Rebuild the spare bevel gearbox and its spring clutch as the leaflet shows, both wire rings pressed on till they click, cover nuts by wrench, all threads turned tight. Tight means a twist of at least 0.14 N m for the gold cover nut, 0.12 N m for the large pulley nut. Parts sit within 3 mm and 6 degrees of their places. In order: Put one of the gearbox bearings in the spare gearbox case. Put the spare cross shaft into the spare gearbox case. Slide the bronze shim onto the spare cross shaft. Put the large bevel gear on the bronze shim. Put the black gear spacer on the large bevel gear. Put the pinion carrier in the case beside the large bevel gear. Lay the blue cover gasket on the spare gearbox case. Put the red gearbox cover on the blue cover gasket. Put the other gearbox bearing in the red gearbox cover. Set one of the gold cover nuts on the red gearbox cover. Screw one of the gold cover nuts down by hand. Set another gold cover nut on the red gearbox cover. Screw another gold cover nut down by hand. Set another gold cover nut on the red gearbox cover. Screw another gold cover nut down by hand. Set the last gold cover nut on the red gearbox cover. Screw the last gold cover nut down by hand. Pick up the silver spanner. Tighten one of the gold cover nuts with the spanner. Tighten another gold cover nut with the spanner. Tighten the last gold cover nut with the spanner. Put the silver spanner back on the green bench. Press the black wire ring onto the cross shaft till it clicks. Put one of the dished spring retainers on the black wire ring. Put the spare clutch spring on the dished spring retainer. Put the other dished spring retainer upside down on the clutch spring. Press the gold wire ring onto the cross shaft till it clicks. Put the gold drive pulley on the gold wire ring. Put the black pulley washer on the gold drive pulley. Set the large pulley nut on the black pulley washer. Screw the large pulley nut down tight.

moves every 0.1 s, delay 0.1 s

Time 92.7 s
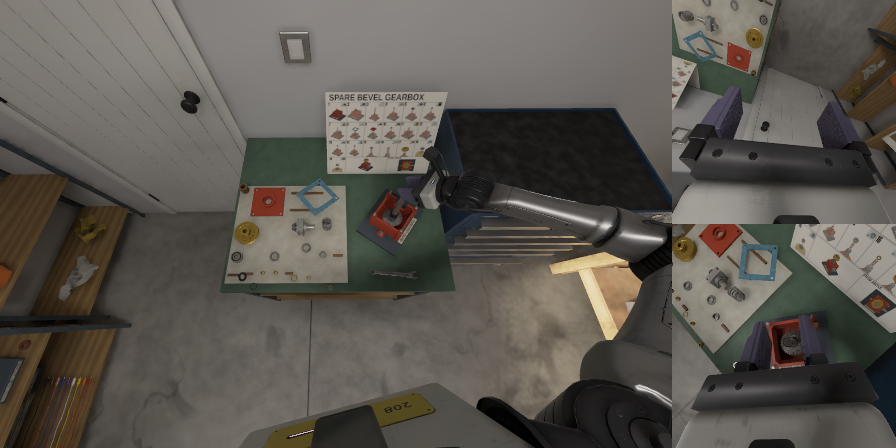C568 R547635336443568546563500577036e639584270 L385549295500600500402500479094e379503213 E488568

R473500499492527494500
R470509498492531494500e464528532
R469510498492532495500
R469512498491531496500
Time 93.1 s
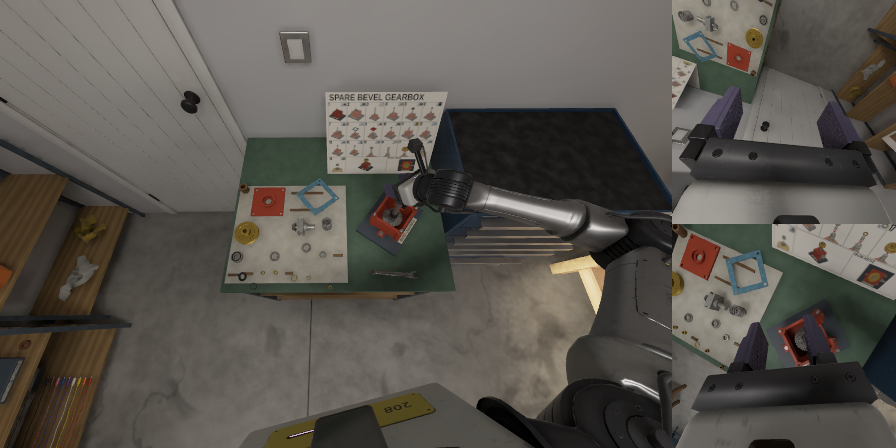C568 R536635335468577556588502548055e625594282 L385548295500600500402500479094e379503213 E488568

R469514496490531497500
R469515495489531498500
R469516495489530499500
R469517495489530500500e445521517
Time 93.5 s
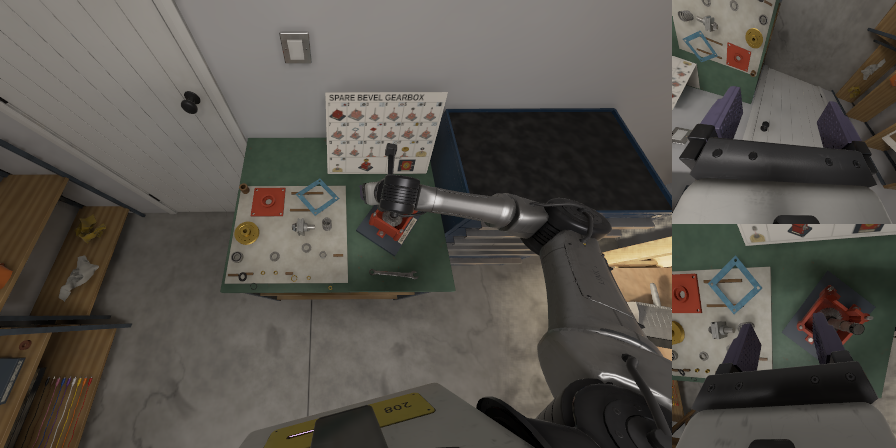C568 R524640334495585552600503505065e603606293 L385549295500600500402500479094e379503213 E488568

R468518494489530501500e448513516
R468518494490530502500e452502517
R468519493490531503500e455494517
R467519494491531504500e458497512
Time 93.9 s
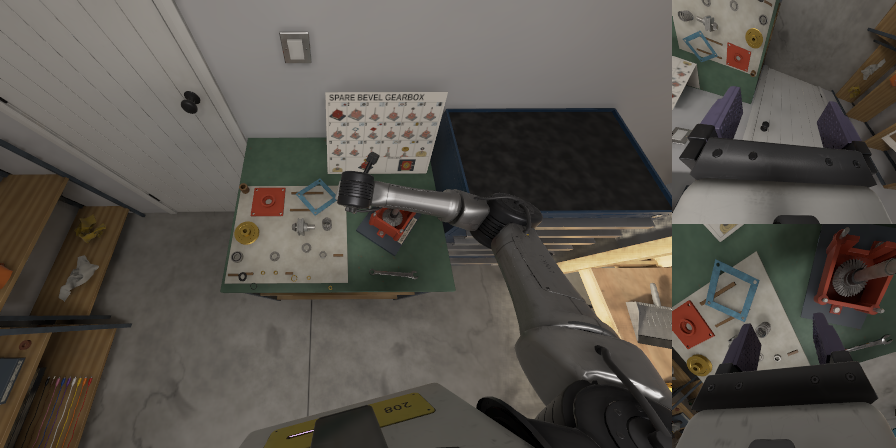C568 R511648331513592537592502462065e582608299 L385549295500600500402500479094e379503213 E488568

R467520494491530506500e459506504
R466522493492530507500e462507501
R466522493493530508500e464510497
R465523495494530509500e466515492
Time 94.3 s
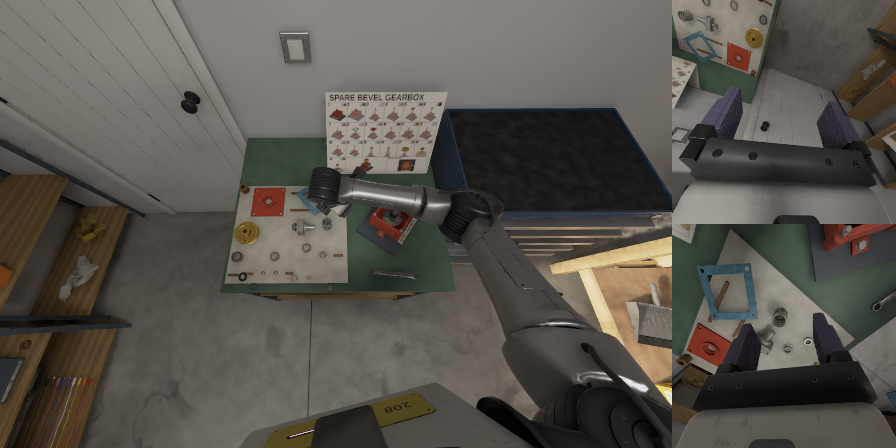C568 R497657329517597518567502426065e566611300 L385549295500600500402500479094e379503213 E488568

R465525494494530509500
R465526494495530509500
R465526495497530510500
R469525496498527509500e474520482
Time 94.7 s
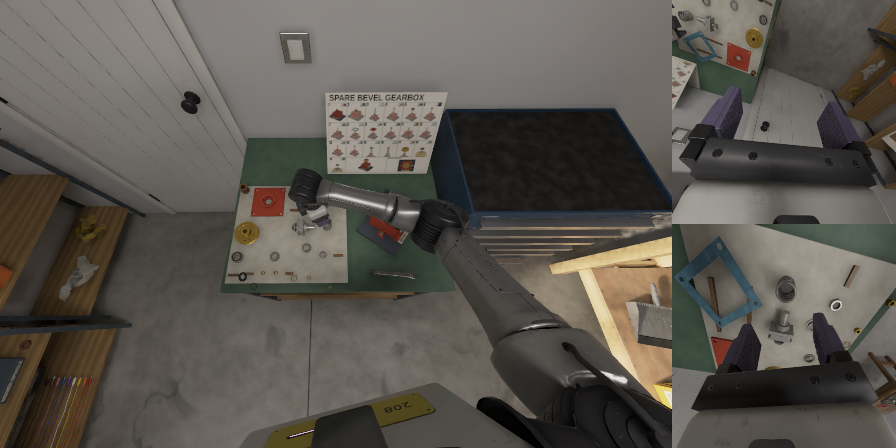C568 R482667326509600504528501404065e552619295 L385549295500600500402500479094e379503213 E488568

R475524497498521508500e478518483
R485523498499513505500
R493521500500506502500
R498514500501502501500
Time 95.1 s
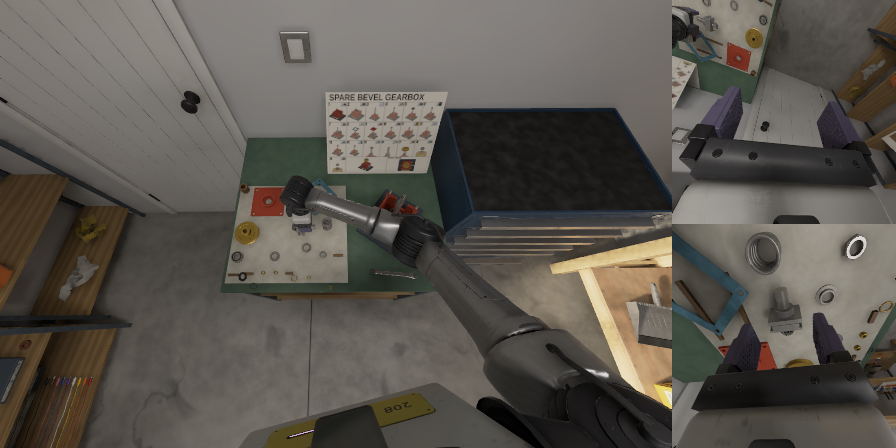C568 R473677325501600500502500400065e545624289 L385548295500600500402500479094e379503213 E488568

hold
hold
hold
hold
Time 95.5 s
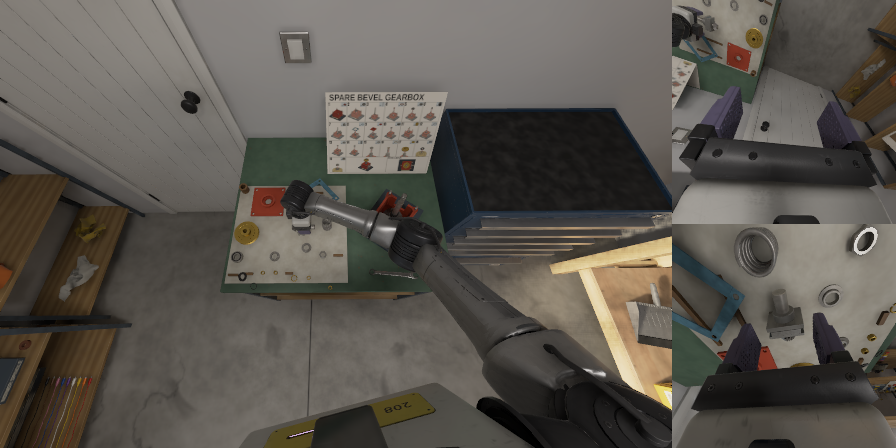C568 R472679325500600501501501400065e545624289 L385548295500600500402500479094e379503213 E488568

hold
hold
R500509501
R501519502
R501522501
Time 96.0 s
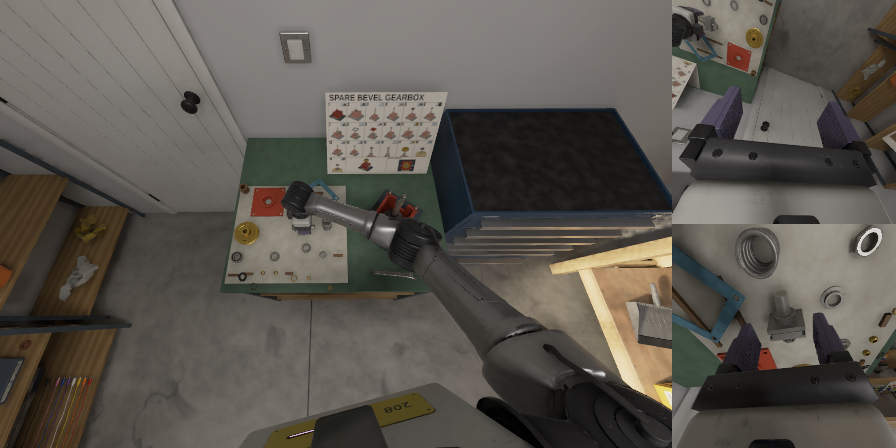C568 R473683326500600501501501400065e544625288 L385549295500600500402500479094e379503213 E488568

R500518500
R499515500
R499513500
hold
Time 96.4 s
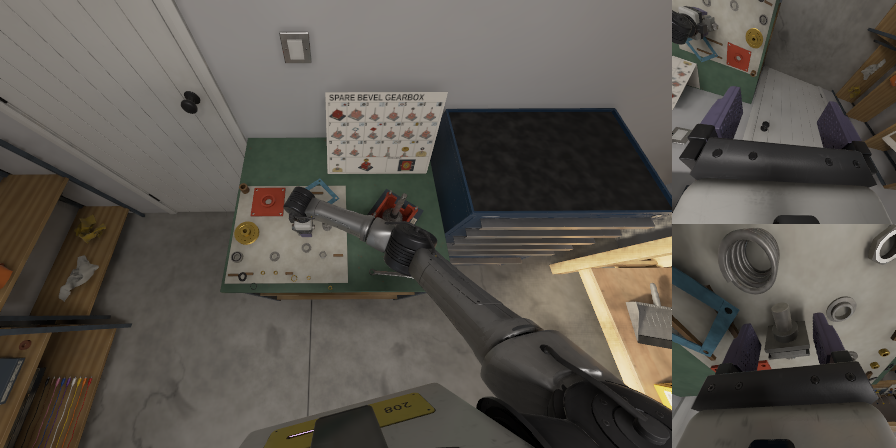C568 R472690326500600500501500400065e542626286 L385549295500600500402500479094e379503213 E488568

R501502501
hold
R500500500500500500480
R500500500
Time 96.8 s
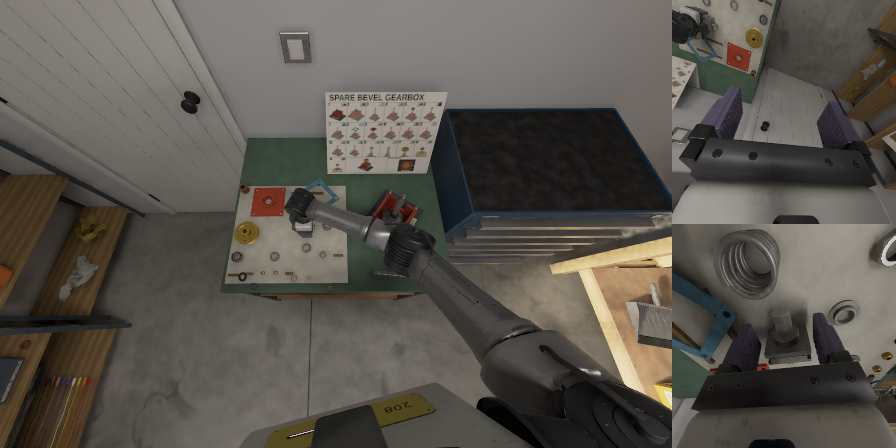C568 R473690326500600501501501400065e542626286 L385549295500600500402500479094e379503213 E488568

hold
hold
hold
hold
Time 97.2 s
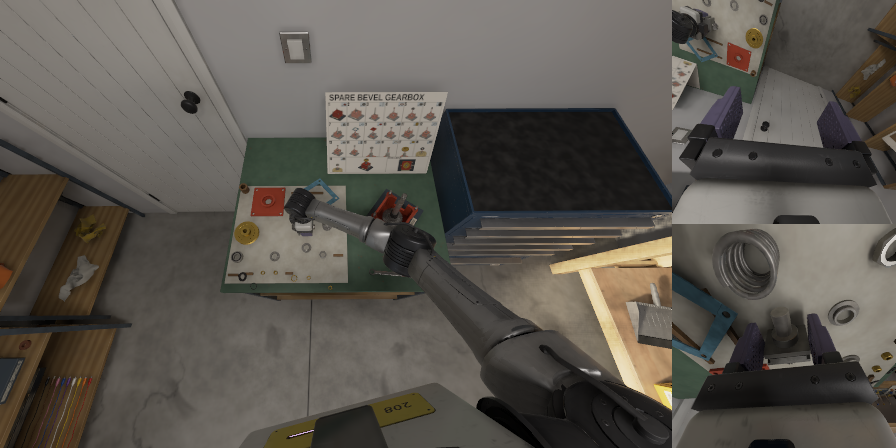C568 R473690326500600500501500400054e542626286 L385549295500600500402500479094e379503213 E488568

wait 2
R502487501
R506474502500499500500
R518464506500495500500
R530462509499491500500
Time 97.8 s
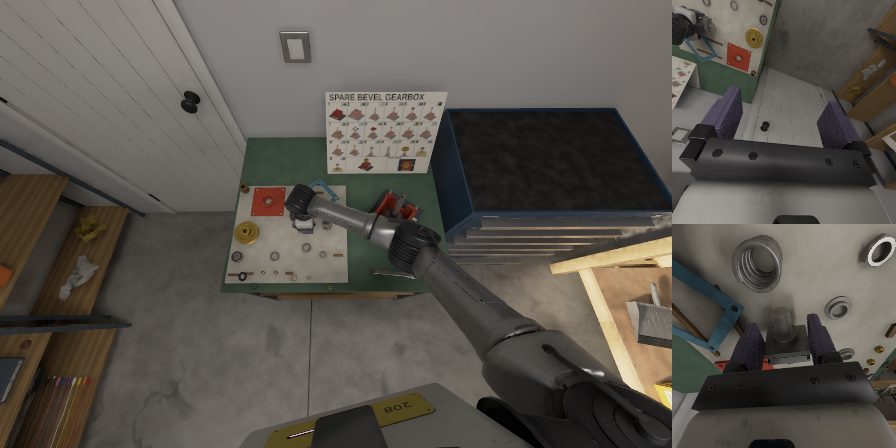C568 R476682327500600501504501400054e548625289 L385548295500600500402500479094e379503213 E488568

R539462511499488500500
R542464512500487500500
R542464512500487500500
R543464511499487500500
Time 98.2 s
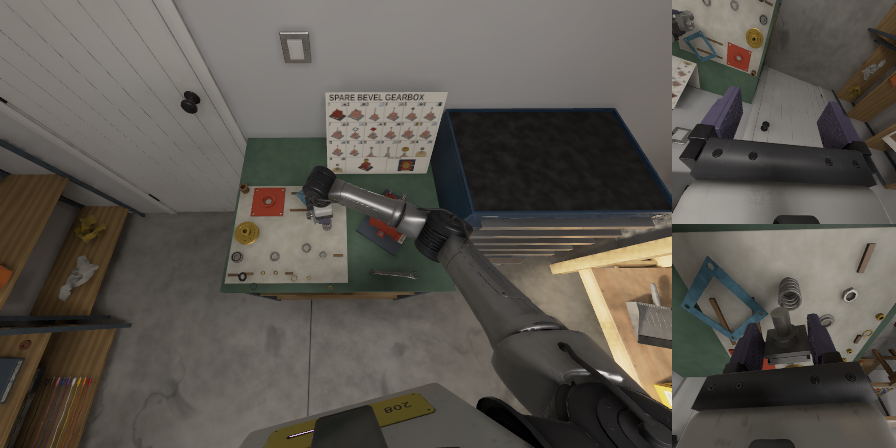C568 R493667331500600501522501402054e566620294 L385549295500600500402500479094e379503213 E488568

R543464512499487500500
R544466513500487500500
R545467513500487500500
R546469513500487500500
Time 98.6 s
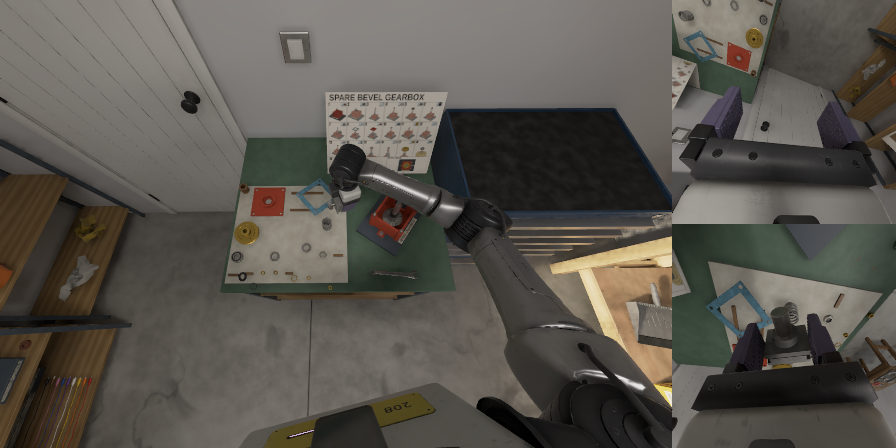C568 R511652336500600501539501408054e582613297 L385548295500600500402500479094e379503213 E488568

R546470513499486500500
R547471514500486500500
R548473514500486500500
R549475513500486500500
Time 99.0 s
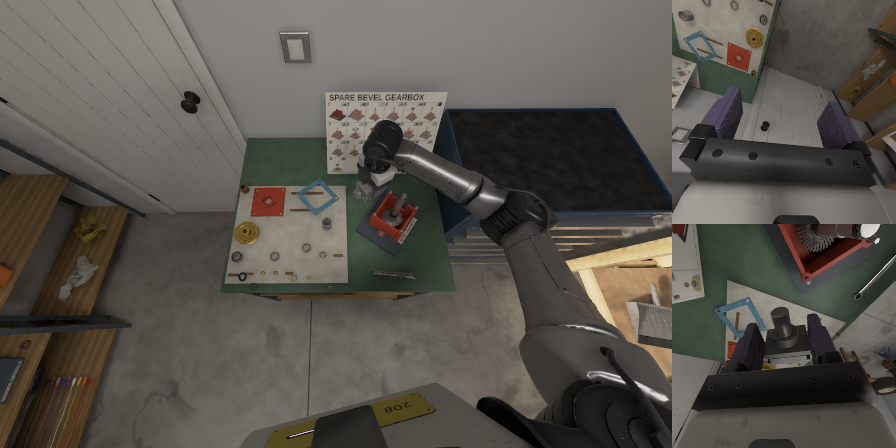C568 R530641342500600500557500418054e598604296 L385549295500600500402500479094e379503213 E488568

R549477514500485500500
R550478514500485500500
R550478514500485500500
R549482513500486500500
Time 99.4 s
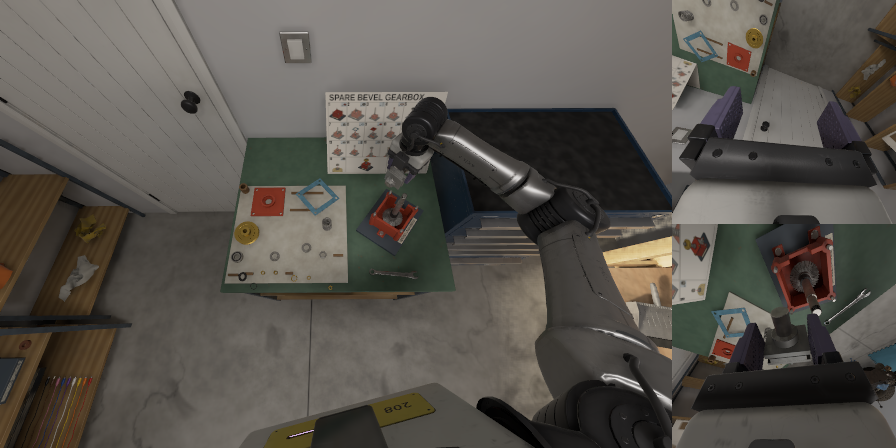C568 R551631347500600500574500432054e611596293 L385548295500600500402500479094e379503213 E488568

R538501511500489500500
R524522507500493500500
R511538503
R503543501
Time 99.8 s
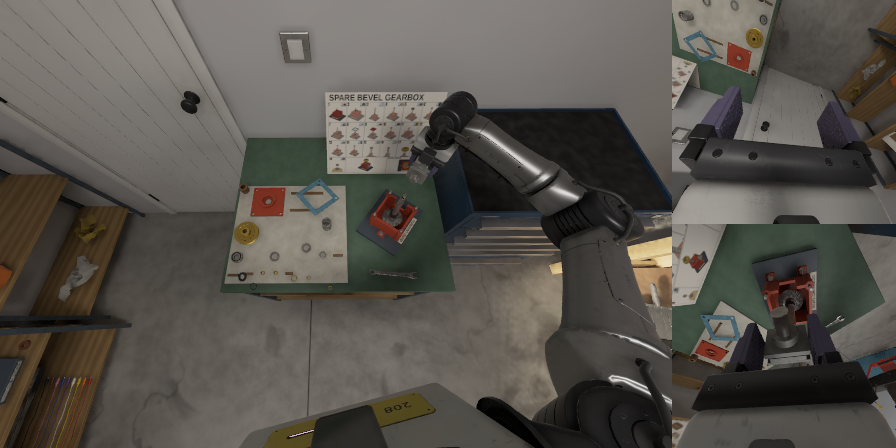C568 R563638350500600500581500441054e617596289 L385549295500600500402500479094e379503213 E488568

R500545500
R499545499
R500544500
R500543500
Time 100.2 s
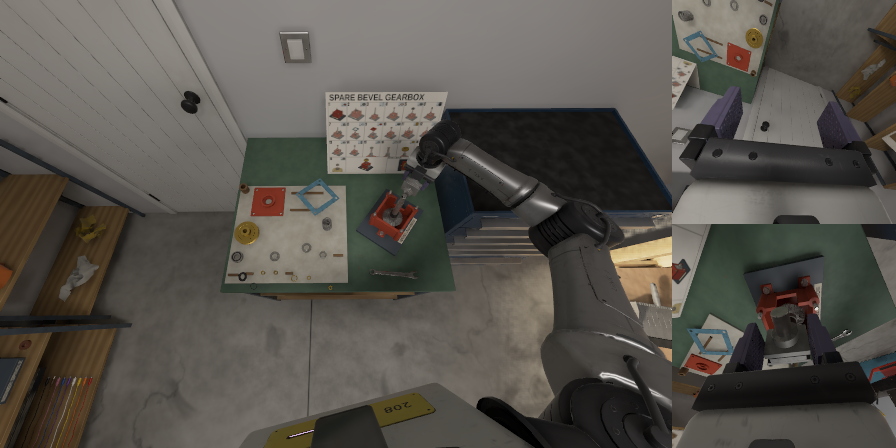C568 R563657350500600500581500441054e614603287 L385549295500600500402500479094e379503213 E488568

R500537500500500500500
R500528499
R500514500
R500504500
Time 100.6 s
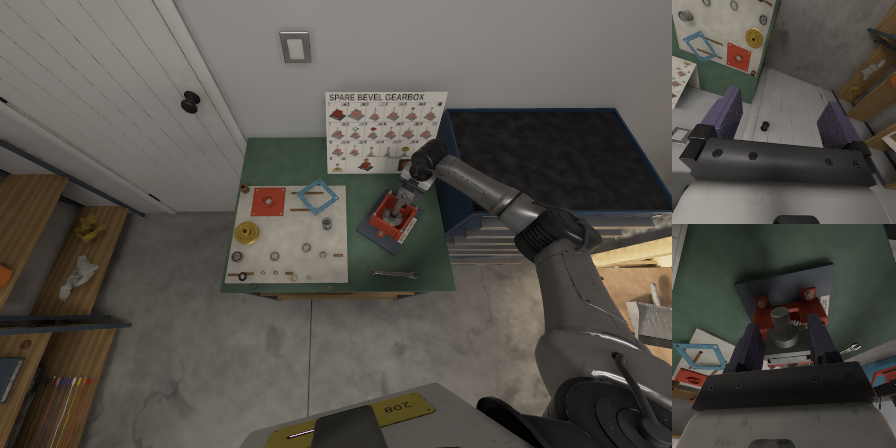C568 R563670350500600500581500441054e611608286 L385548295500600500402500479094e379503213 E488568

R500499501
hold
hold
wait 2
R500501500
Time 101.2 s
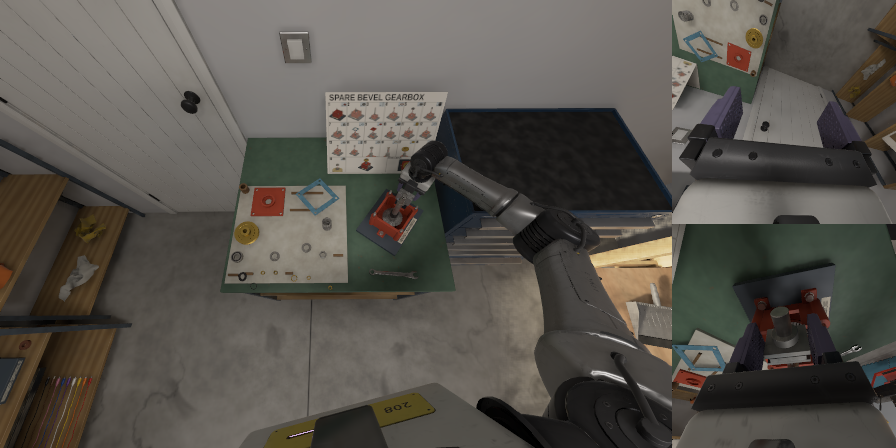C568 R563670350500600500581500441054e611608286 L385549295500600500402500479094e379503213 E488568

R500504500500499501500
R500506500
R500506500
hold
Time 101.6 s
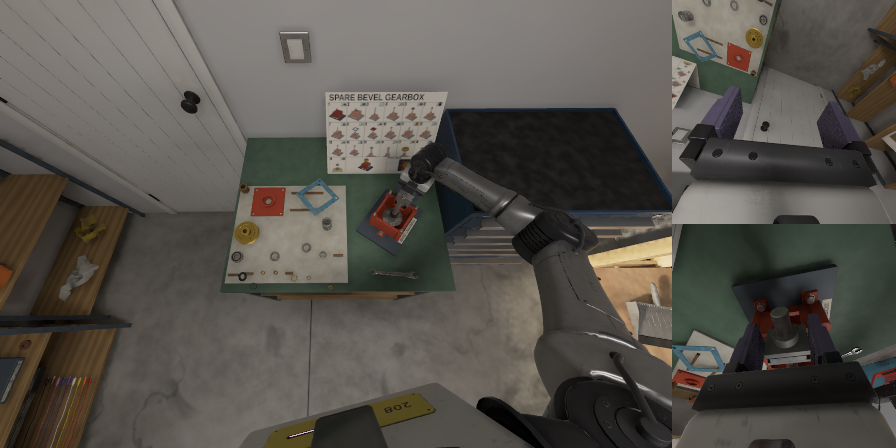C568 R563672350499600500581501442054e611609286 L385549295500600500402500479094e379503213 E488568

hold
hold
R500506500
R500513500
R500518500
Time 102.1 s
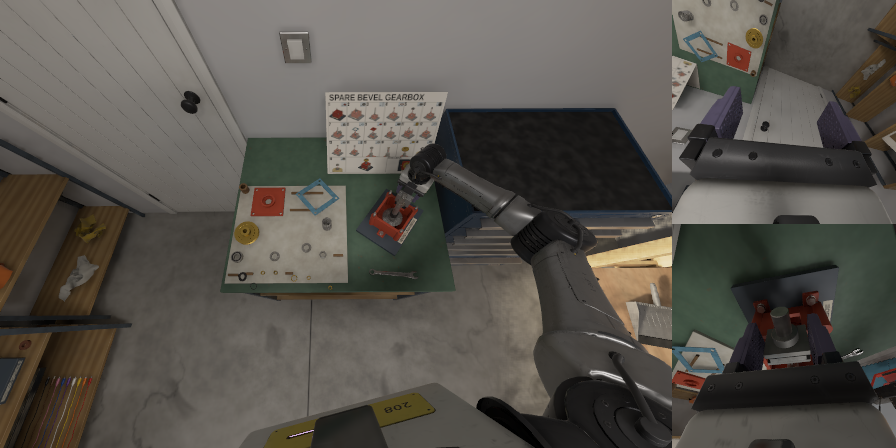C568 R563674350499600500581501442054e610610286 L385549295500600500402500479094e379503213 E488568

R500517500500500499500
R500516500
R500513500
R500508500
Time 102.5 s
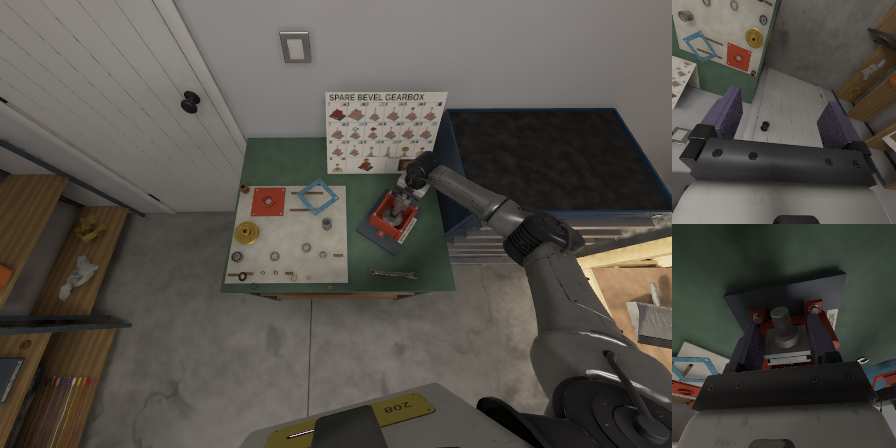C568 R563681350500600500581500442054e607613286 L385548295500600500402500479094e379503213 E488568

hold
hold
hold
R500500500499500500510
R500500500499500500509
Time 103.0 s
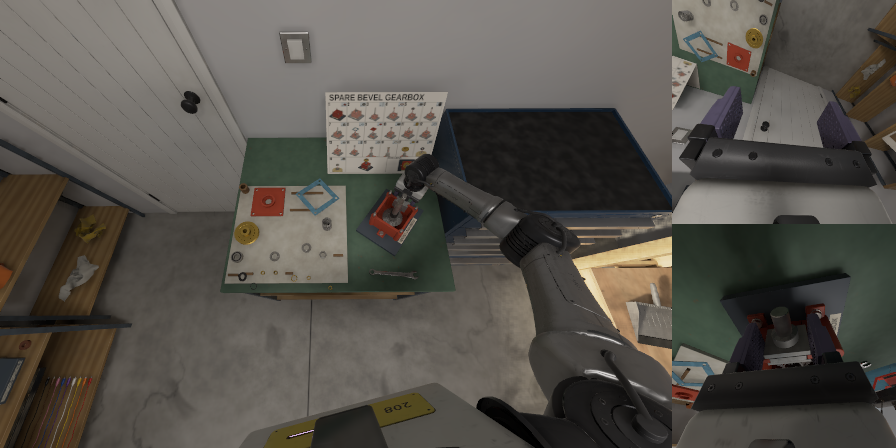C568 R563683350500600500581500442054e607613286 L385549295500600500402500479094e379503213 E488568

R500499500500500500500
hold
hold
hold
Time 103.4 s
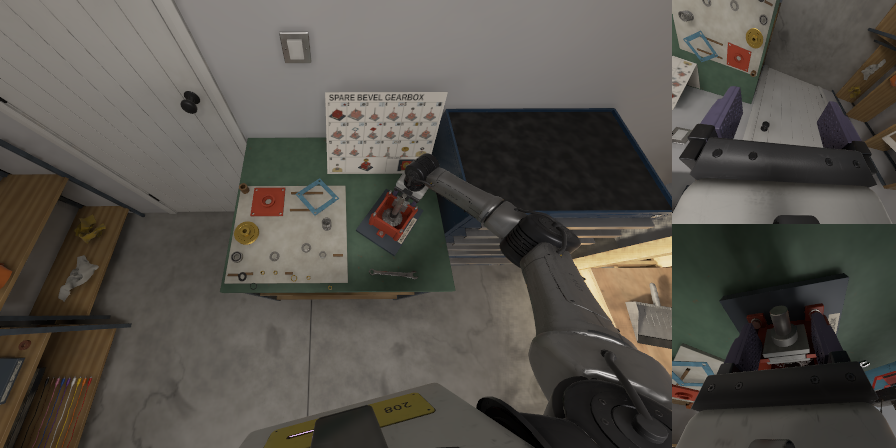C568 R563683350500600500581500442063e607613286 L385549295500600500402500479094e379503213 E488568

hold
hold
R500489500
R500475500
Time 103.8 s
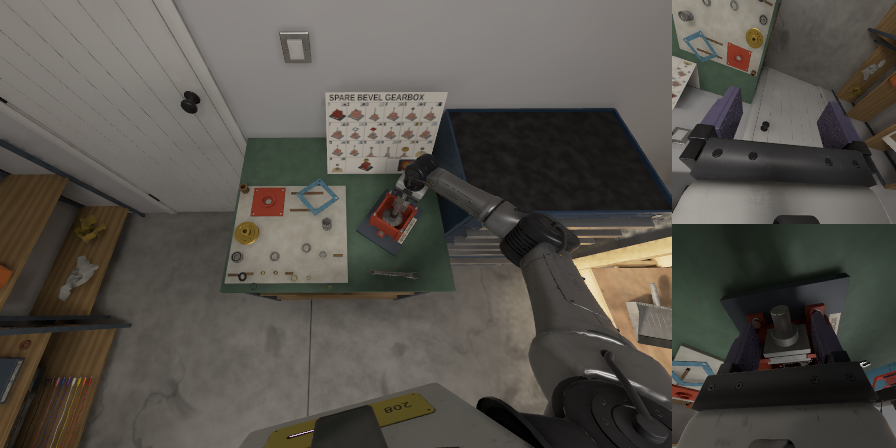C568 R563681350500600500581500442063e607612286 L385549295500600500402500479094e379503213 E488568

R501461501
R501455501
R500451501
R499449500
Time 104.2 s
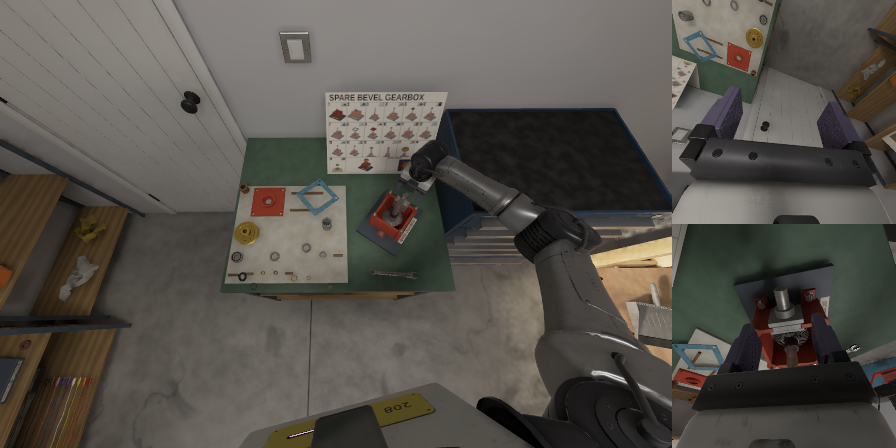C568 R563664350500600500581500442063e613606287 L385549295500600500402500479094e379503213 E488568

R500449500
R500452500
R500462500
R500474500
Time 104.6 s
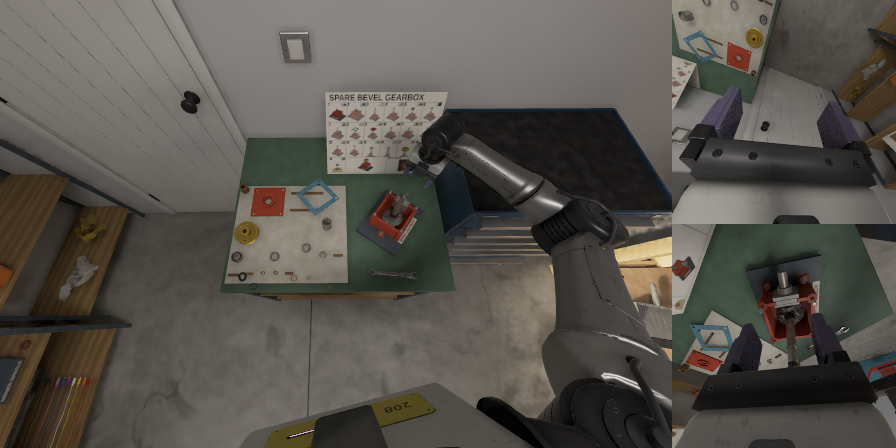C568 R563644350500600500581500442063e616598288 L385549295500600500402500479094e379503213 E488568

R500486500
hold
hold
R500501500
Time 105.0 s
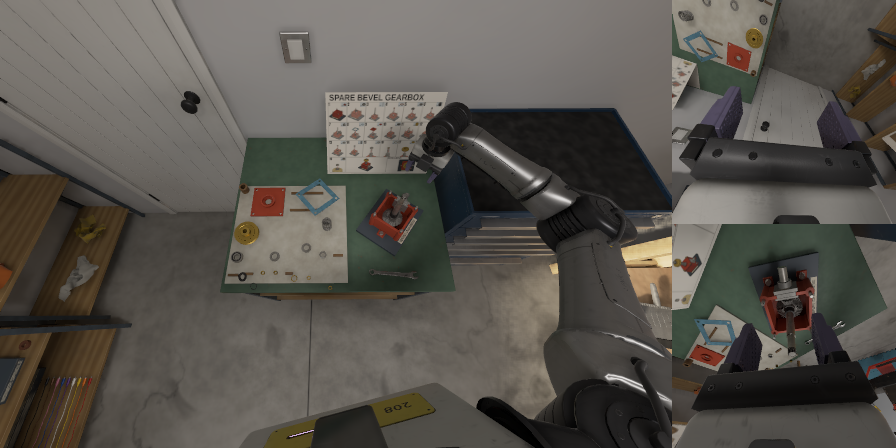C568 R563640350500600500581500442063e616597289 L385549295500600500402500479094e379503213 E488568

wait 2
B500500504
B500500515
B500500532
B500500548
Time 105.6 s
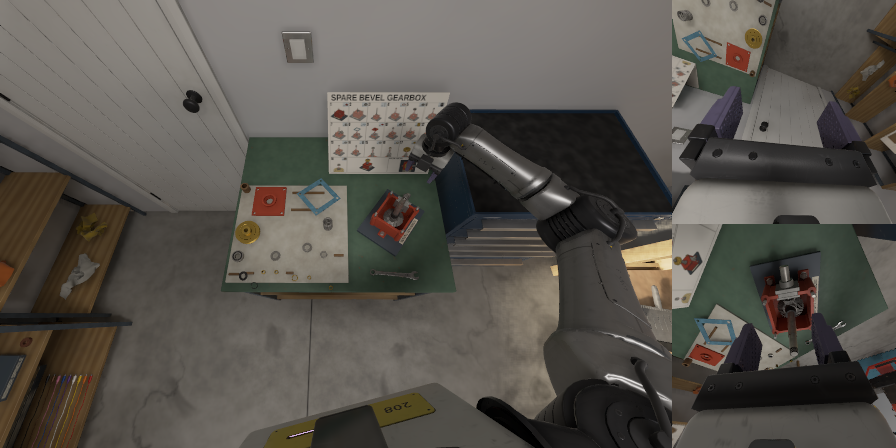C568 R560641351500600500582500443063e613597292 L383549292500600500403500477094e378503209 E488568

B500500560
B501500568
B501500571
B500500571
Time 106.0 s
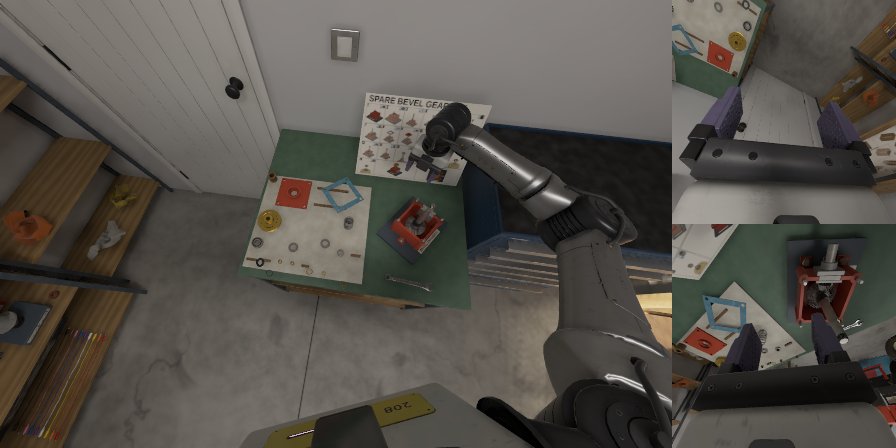C568 R558644355500600500584500446063e612601299 L384552289500600500404500473094e382506204 E488568

B499500566
B500500556
B500500544
B500500528
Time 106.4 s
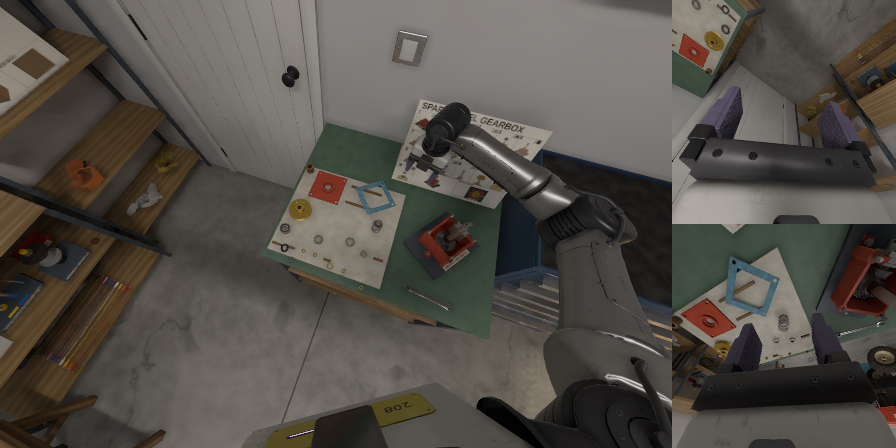C569 R564644349500600500583500444063e618600290 L388552287500600500403500476094e384506204 E488568

hold
hold
hold
hold
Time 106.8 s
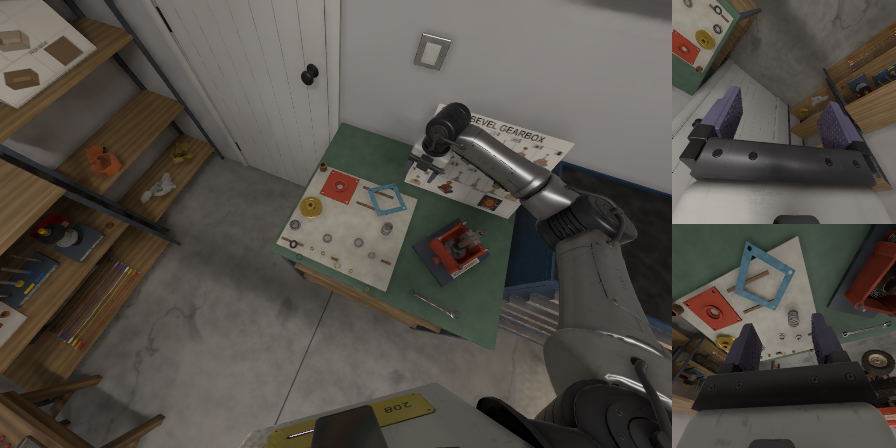C568 R567643347500600500581500441063e620600285 L389551293500600500402500480094e382505212 E488568

hold
hold
hold
E490500
E465500
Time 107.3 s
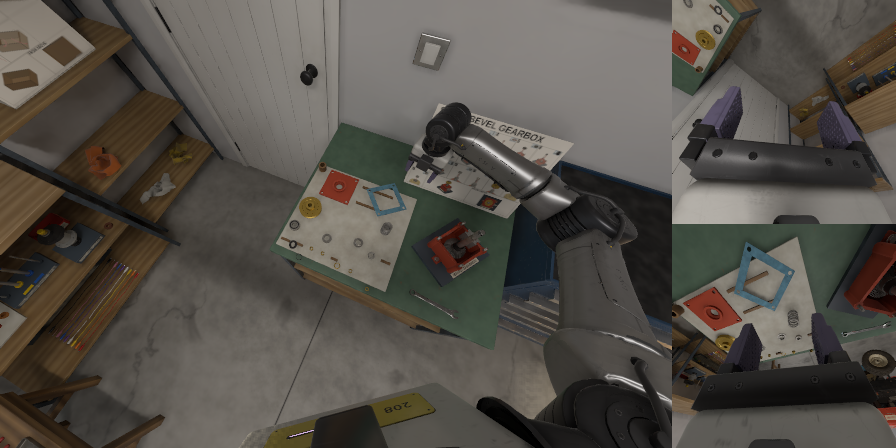C568 R567643347500600500581500441063e620600285 L389551293500600500402500479094e382505212 E487568

E432500
E404500
E393500
E403500
